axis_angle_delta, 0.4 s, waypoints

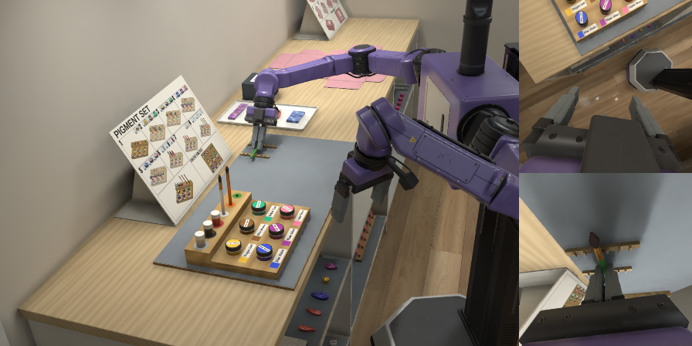R 599 -296 33, 23 52 -83, -94 33 -5, 8. L 404 395 232, 13 -22 -97, -86 -51 0, 94. Base. Camera 598 1388 885, 0 -87 -49, -100 4 -6

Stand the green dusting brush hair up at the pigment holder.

right position: 0.8 4.1 7.4; rotation: -0.37 -0.69 0.62 36.0; gripper: 0.6
left position: 0.0 0.0 0.0; gripper: 9.4
base: 0.0 0.0 0.0
